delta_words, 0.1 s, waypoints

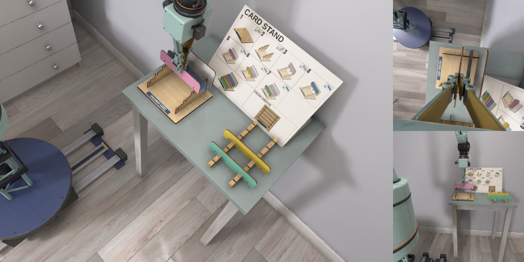R 60 803 721, 0 100 1, 71 0 70, 3. Base. Camera 947, 12 86 50, 99 -14 0

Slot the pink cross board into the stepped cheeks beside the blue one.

R down 6 near 1 ccw 1 close 3 B499500500
